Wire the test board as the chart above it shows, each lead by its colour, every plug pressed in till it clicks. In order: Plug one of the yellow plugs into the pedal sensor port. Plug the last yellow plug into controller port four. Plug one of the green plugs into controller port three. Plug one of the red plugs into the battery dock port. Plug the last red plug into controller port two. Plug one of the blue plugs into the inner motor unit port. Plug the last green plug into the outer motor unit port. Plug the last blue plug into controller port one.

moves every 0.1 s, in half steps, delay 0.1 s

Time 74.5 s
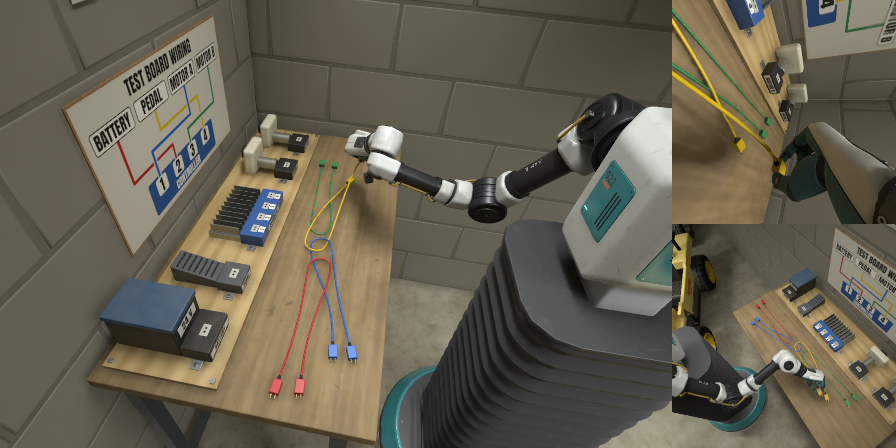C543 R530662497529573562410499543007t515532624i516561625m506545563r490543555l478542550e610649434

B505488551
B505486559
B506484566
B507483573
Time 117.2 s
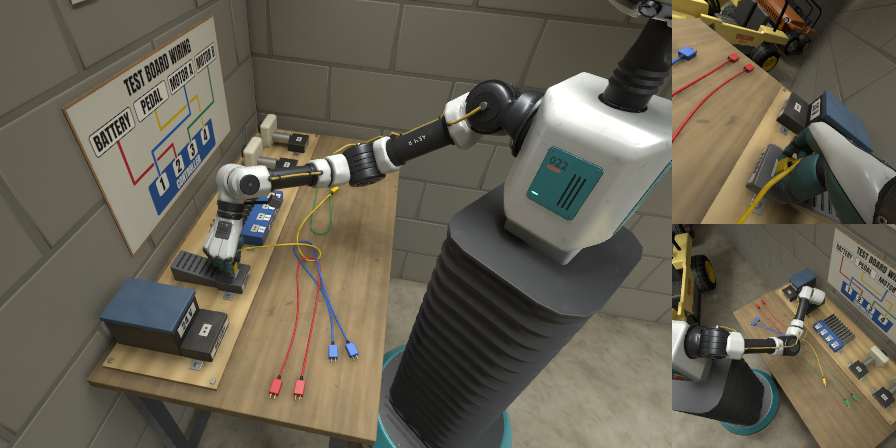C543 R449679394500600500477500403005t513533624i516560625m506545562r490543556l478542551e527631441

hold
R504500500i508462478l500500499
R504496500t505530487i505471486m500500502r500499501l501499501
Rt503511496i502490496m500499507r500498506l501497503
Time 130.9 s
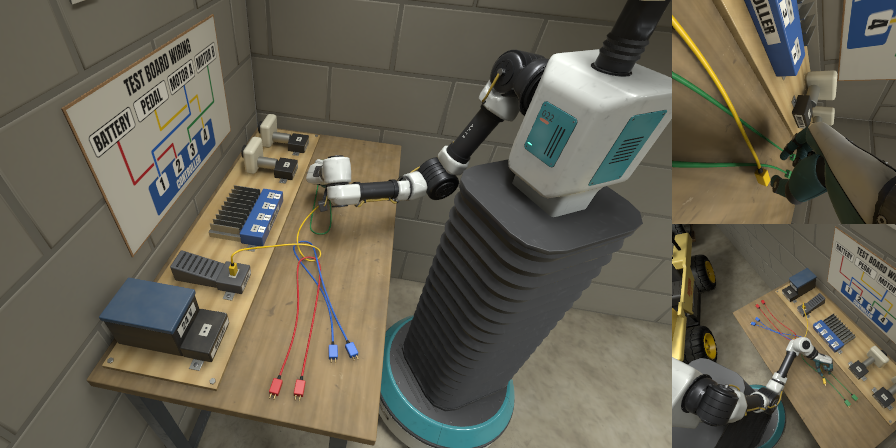C543 R506683488541573555413514547013t515528624i516567625m506543574r490540566l479539559e585655465

R502512523481512469500t500505499i500496499m500501500r500501500l500501500
R504512520481512469500t501513496i501488496m500500498r500501498l500501498
R507512514481512469500t499491502i498508502m500500502r500500501l500500501
R507512512481512471500
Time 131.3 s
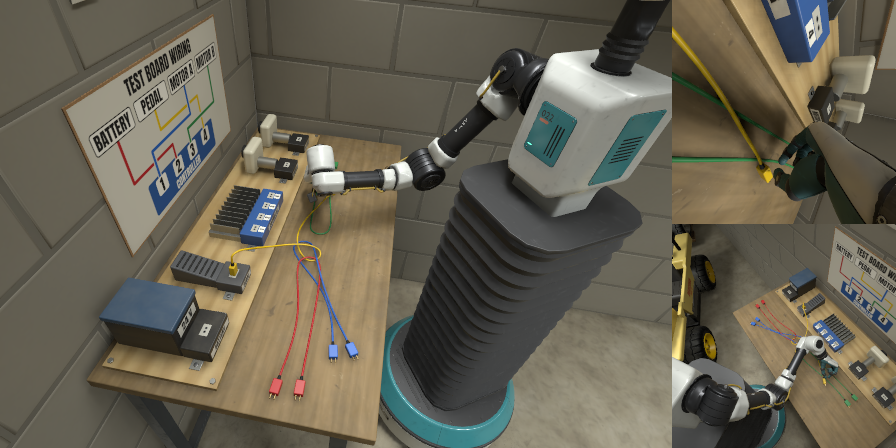C543 R506686492560568542422537550000t516539621i516556622m506544573r490541564l479540558e576651469

R507510508486510478500
R506510505493506488500
R506508501i500501501
R504504500
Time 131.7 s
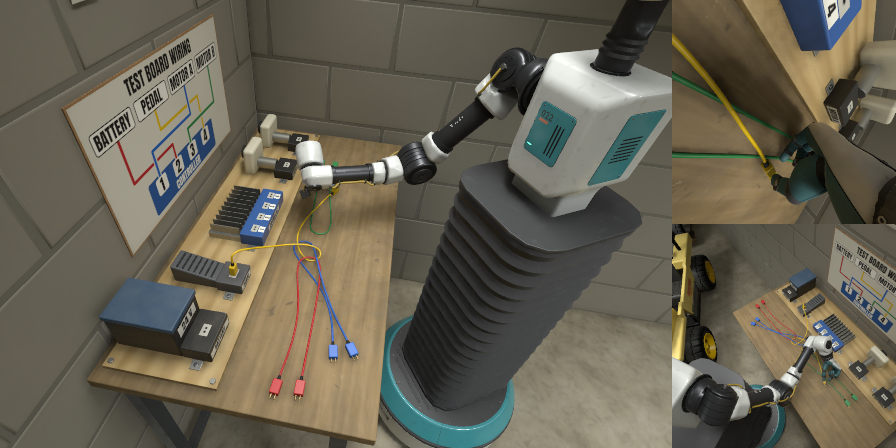C543 R508689493571562533431552551011t515529624i515565625m506544575r490540566l479539559e569647471

R506502496501500503500
R510500494504500506500
R511500492508500511500
R512500493511500514500
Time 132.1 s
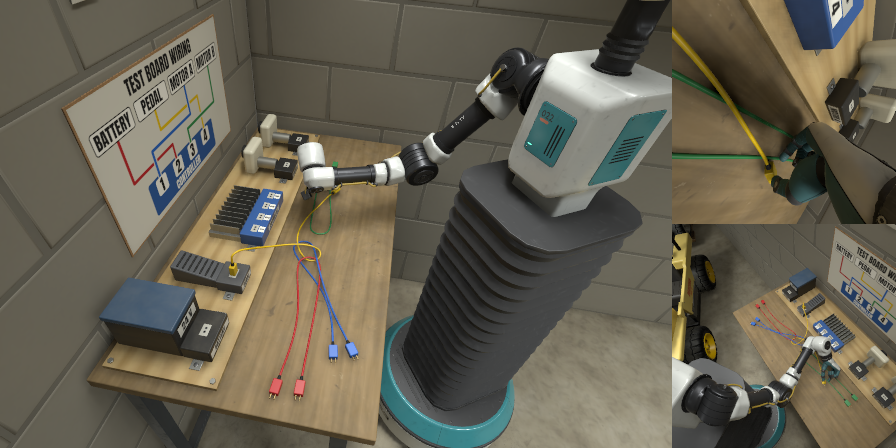C543 R509689493570564534430549552012t514527624i515565626m506544575r490540566l479539559e571648471

R510502494512500517500
R508502497514500518500t502503501
R505502498514498518500
R505502498512498517500t503506500
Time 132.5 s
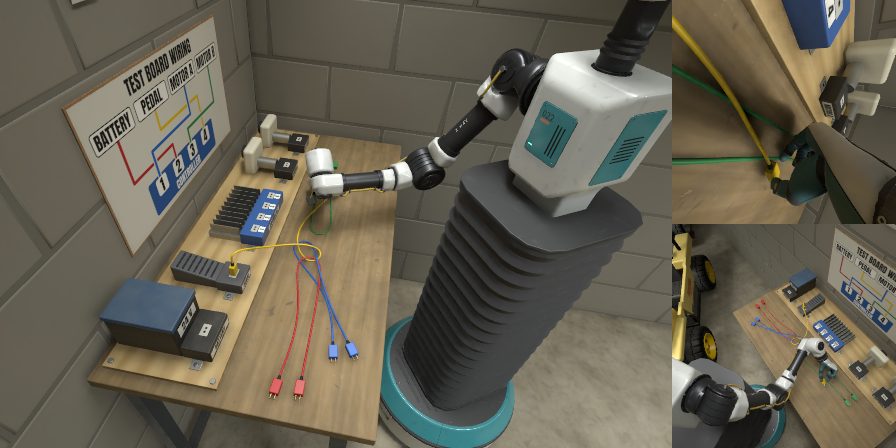C543 R510690492562568539425537555013t514526625i515565626m506543575r490540566l479539559e576651470

Rt501502499
Rt500500499
R503498499502500501500i499502500
hold
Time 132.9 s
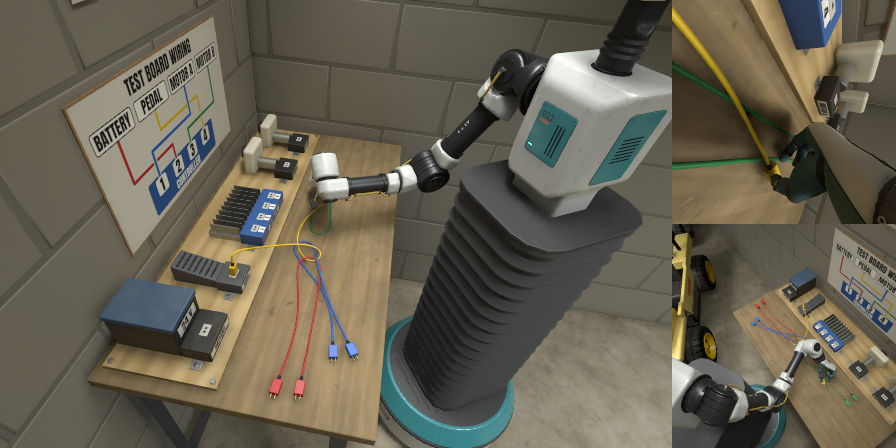C543 R510690492558570542423530556010t515529624i515564625m506543575r490540566l479539559e579652469

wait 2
Rt500505500i500496500
hold
Rt500505500
Rt501505500i501495500
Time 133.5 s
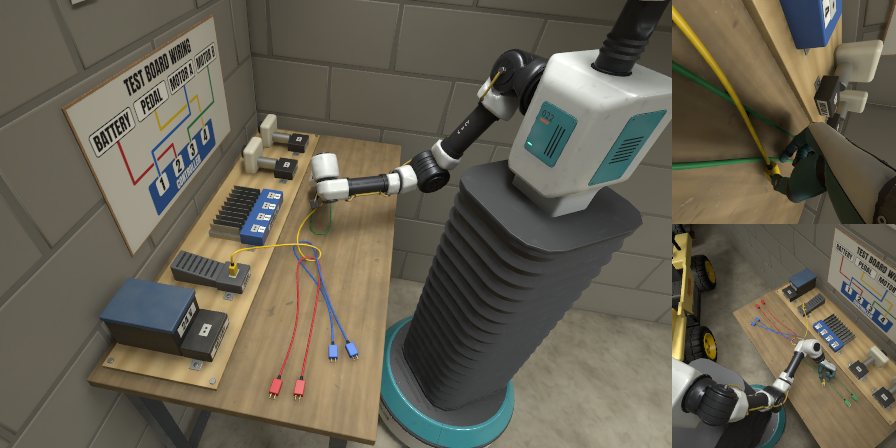C543 R510690492558569543423530556008t514530625i515563625m506543575r490540566l479539559e579653469

Rt501503500i501495500
Rt501501500i501495500
Ri501494500
Ri500494500
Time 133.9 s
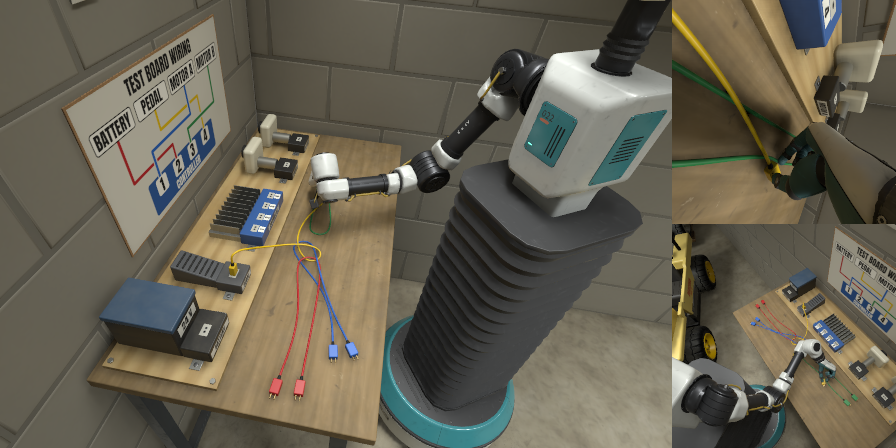C543 R510690492558569542423530556005t514531625i516558626m506543575r490540566l479539559e579653469

Ri500494499
Ri501493498
Ri501493498
Rt501506499i500496499
